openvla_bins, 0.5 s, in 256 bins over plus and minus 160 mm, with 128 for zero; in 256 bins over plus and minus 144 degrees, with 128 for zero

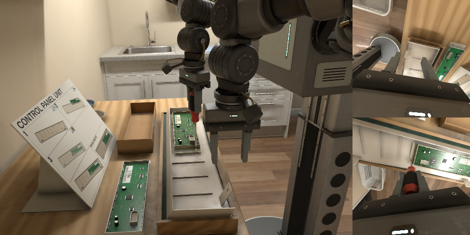R 59 -33 879, 5 92 38, -46 -32 83, 28. L 117 86 606, 4 92 38, -100 5 -2, 55. Base. Camera 516, -3 -92 -38

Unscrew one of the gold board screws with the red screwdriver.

129 128 129 131 179 149 0 128 128 128 128 128 128 127 128 128 128
